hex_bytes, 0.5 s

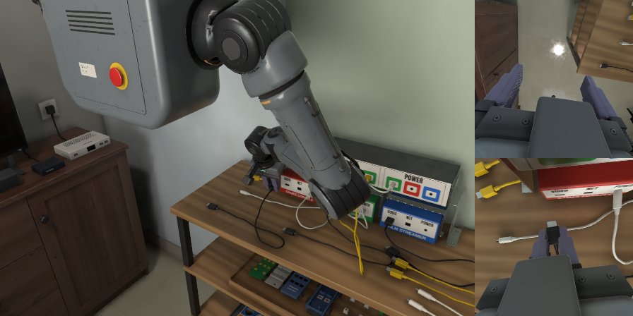R 84 634 1021, 20 91 36, 86 1 -51, 19. L -280 345 1256, 0 100 0, 80 0 -60, 94. Base. Camera 704, -2 46 89, 100 5 0

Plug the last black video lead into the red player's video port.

8F68AC97C77F7F792FFF3800800800800800800000800800800
